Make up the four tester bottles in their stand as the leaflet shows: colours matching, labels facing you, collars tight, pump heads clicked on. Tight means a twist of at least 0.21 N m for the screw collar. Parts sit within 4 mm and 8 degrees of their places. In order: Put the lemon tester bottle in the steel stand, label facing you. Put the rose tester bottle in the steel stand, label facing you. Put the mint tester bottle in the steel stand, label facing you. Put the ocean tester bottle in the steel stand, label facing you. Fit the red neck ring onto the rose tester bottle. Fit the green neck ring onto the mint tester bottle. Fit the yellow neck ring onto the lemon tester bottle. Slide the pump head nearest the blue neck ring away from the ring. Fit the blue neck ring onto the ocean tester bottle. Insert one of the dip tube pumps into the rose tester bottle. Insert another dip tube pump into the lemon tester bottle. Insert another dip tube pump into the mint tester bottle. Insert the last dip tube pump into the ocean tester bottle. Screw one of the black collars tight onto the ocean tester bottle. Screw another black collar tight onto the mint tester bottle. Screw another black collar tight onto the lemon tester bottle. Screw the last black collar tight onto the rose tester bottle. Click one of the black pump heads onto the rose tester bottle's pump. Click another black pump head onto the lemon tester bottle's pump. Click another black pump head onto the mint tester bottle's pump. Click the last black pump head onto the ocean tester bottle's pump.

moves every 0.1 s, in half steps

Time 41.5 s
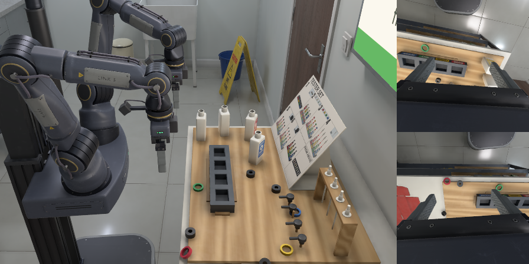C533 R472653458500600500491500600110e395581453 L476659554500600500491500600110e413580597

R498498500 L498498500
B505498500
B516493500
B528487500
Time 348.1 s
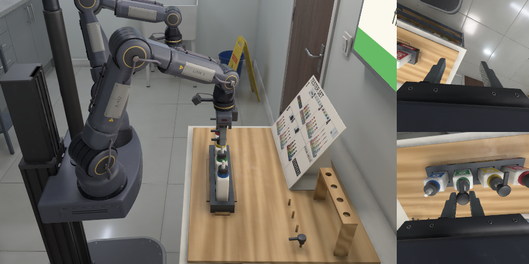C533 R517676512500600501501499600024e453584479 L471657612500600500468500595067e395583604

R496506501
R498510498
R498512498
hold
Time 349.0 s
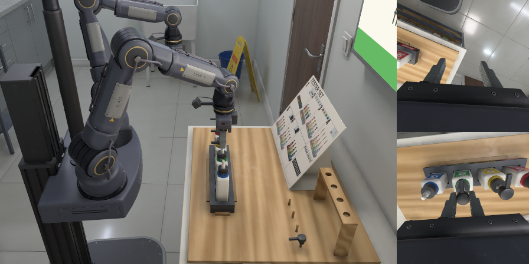C533 R517679512500600501501499600024e454584480 L471657612500600500468500595067e395583604

R498520498
R498518498
R498514498
R498502498
R498498498
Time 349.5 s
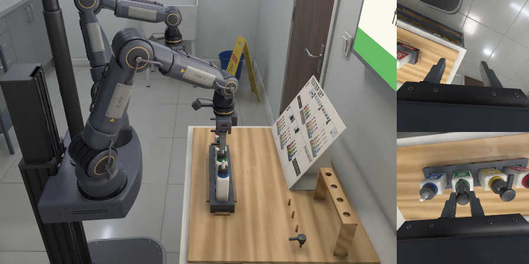C533 R517681512500600501501499600024e455584481 L471658612500600500468500595067e395583604

R498496498
hold
hold
hold
R498498498500500500512
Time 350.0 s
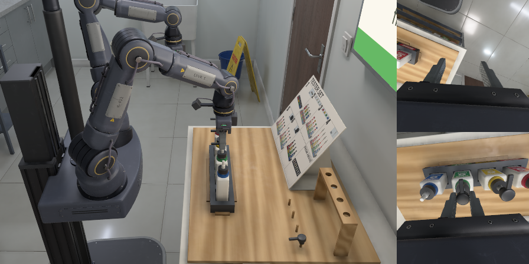C533 R516680512500600501501499600024e454584480 L471657612500600500468500595067e395583604

hold
hold
hold
hold
hold
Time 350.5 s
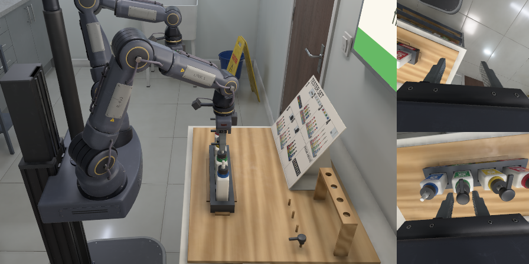C533 R516680512500600501501499600036e454584480 L471657612500600500468500595067e395583604

R499474496e490496502
R506452490
R527454465500500498500
R549474434499500496503
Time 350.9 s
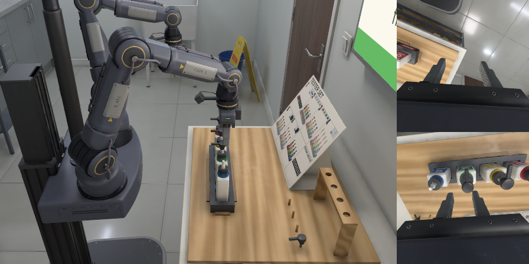C533 R520673507501600500501500600036e453583479 L471657612500600500468500595067e395583604

R562506419501502496500
R565530414501502496500
R562544417499500496500
R562548419499500494500
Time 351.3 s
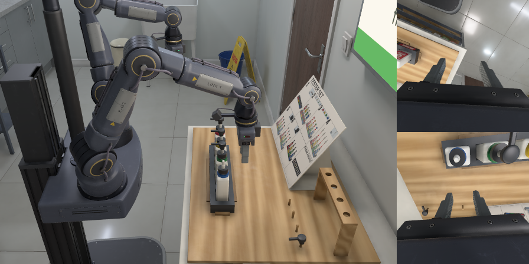C533 R535679490504600501501499600039e461587475 L471657612500600500468500595067e395583604

R561552421
R561554421499500494500
R563554421499500494500
R563552421499500494500
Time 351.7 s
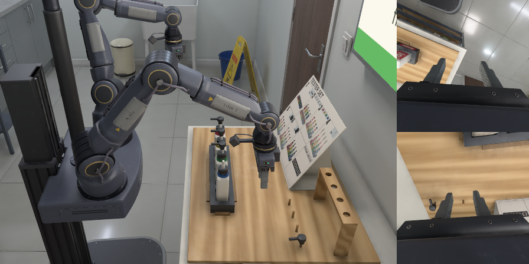C533 R548691473507600500501500600039e473596472 L471657612500600500468500595067e395583604

R561552423
R560552419501500494500
R560552419501502494500
R561550423
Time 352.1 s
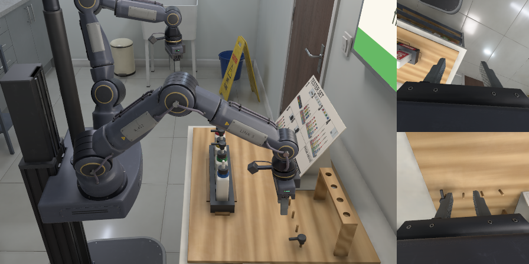C533 R562702456510600500502500600039e484608465 L471657612500600500468500595067e395583604

R562552425499500496500
R555548431499500494500
R536532451
R519516473
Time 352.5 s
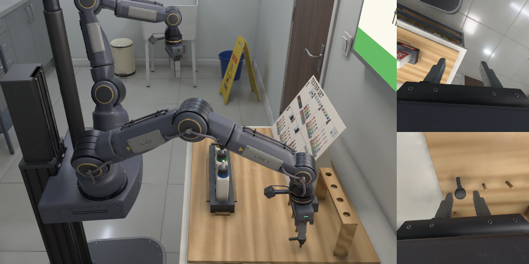C533 R572711444512599500502500600039e493623459 L471657612500600500468500595067e395583604

R508504490
R502500498500500498500
hold
hold
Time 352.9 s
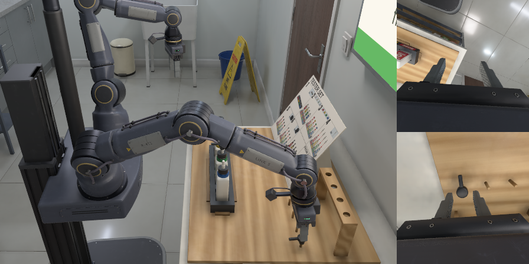C533 R573711443512599500502500600039e494625458 L471657612500600500468500595067e395583604

hold
hold
R500508498498498500500
R499518496498494498500
R502528498
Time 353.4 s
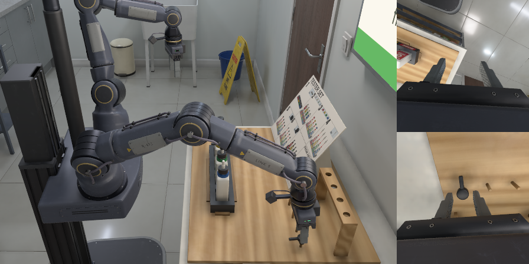C533 R573714443513599499499501600039e494626458 L471657612500600500468500595067e395583604

R502532500500498500472
R502524500
hold
R498500498
